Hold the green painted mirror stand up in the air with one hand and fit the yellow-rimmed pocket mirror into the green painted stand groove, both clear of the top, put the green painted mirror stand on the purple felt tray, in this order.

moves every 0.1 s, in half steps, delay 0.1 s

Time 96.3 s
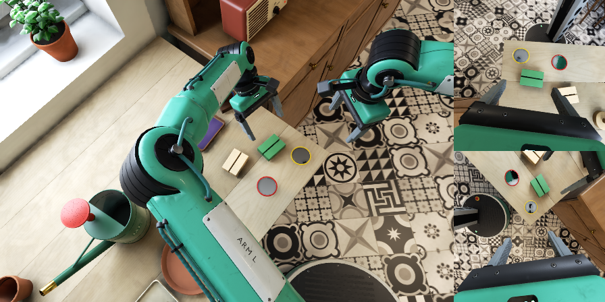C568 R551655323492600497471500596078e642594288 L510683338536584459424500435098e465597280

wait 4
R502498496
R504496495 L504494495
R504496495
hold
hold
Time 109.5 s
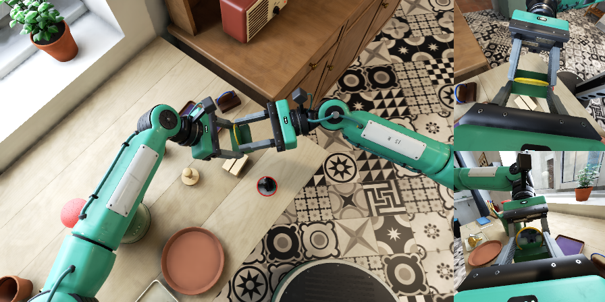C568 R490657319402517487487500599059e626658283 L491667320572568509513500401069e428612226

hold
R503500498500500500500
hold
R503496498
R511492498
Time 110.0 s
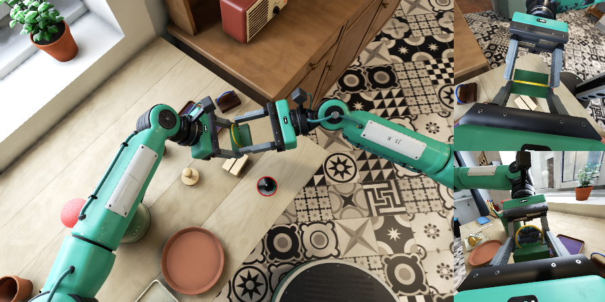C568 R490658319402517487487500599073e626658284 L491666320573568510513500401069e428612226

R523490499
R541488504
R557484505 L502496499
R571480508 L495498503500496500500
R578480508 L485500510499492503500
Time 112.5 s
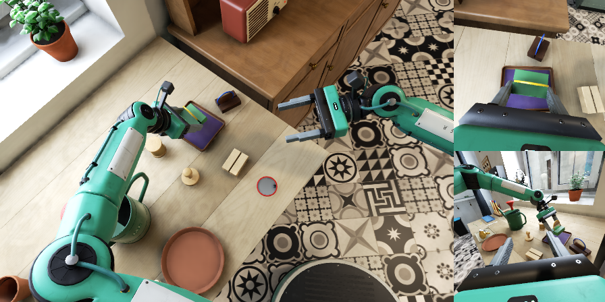C568 R516651323402517487487500599073e651658287 L455691350542580542570500429069e435606243

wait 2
L502506496
L502516496498500501500
L501524494498500504500
L501528494498500504500
L501528494497500502500
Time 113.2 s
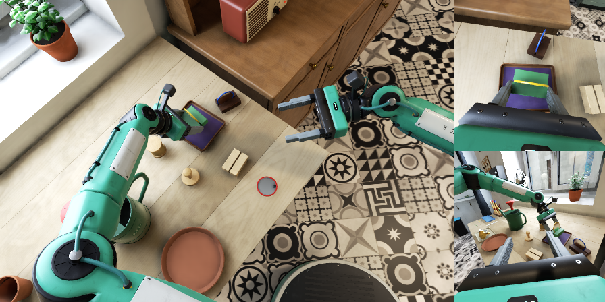C568 R516651323402517487487500599073e651658287 L455695350541582541570500428069e435607245

L502524496497500502500
L502518496498500504500
L502512496498500504500
L502508496
L501504497
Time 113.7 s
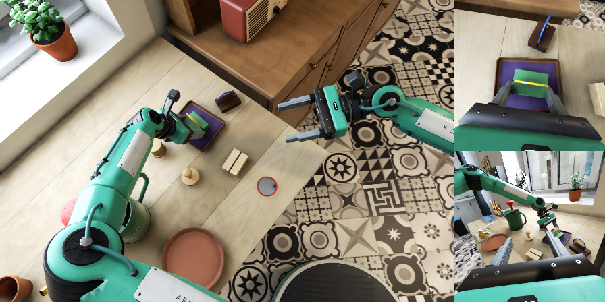C568 R516651323402517487487500599073e651658287 L455702350539584538570500428069e437607248

hold
hold
L501498497
L501498497500500500510
hold
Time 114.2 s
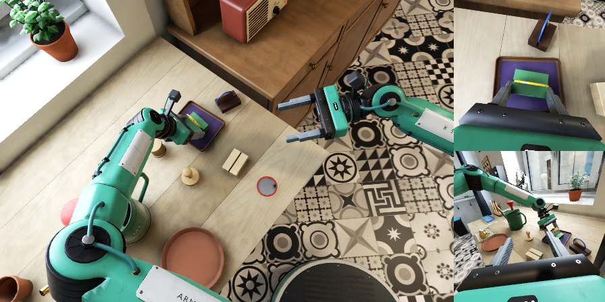C568 R516651323402517487487500599073e651658287 L454702350539584538570500428079e437607248

hold
hold
L502496496
L498488494
L493476490
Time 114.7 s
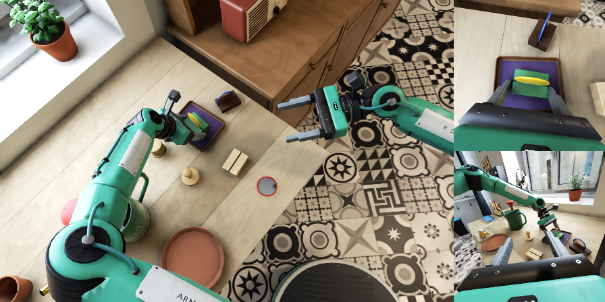C568 R516651323402517487487500599073e651658287 L454701349539584538570500428079e436607247

L490460485
L487448480500500500511
L481432476
L481420476
L484420480
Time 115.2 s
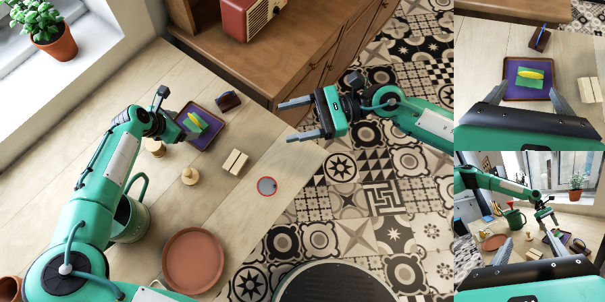C568 R516651323402517487487500599073e651658287 L450687345539583538570500429090e433604237

L489428483
L494444487
L496458491
L498478494
hold
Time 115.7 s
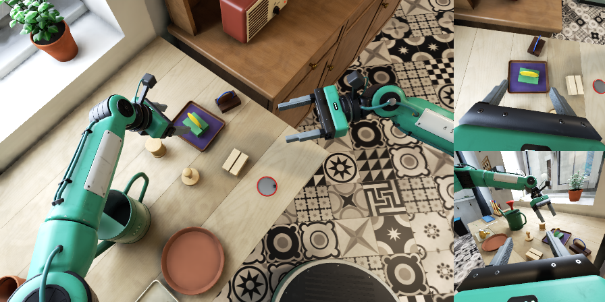C568 R516651323402517487487500599073e651658287 L447674343539584538570500428090e431603231

L502496496
L502496496501500502500
hold
hold
hold
hold
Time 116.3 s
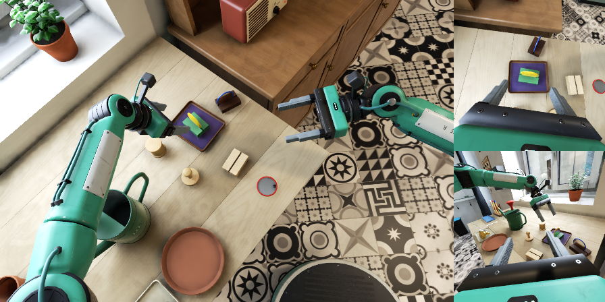C568 R516651323402517487487500599073e651658287 L447674343539584538570500428090e431603231

hold
hold
hold
hold
L502496496
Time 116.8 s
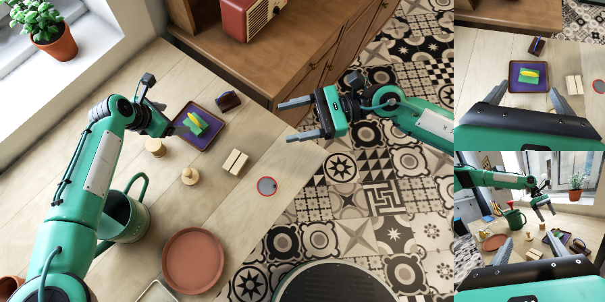C568 R516651323402517487487500599073e651658287 L447674343539584538570500428090e431603231

hold
hold
hold
hold
hold
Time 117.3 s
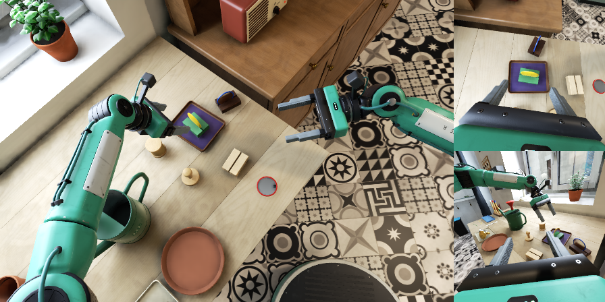C568 R516651323402517487487500599073e651658287 L447674343539584538570500428090e431603231

done
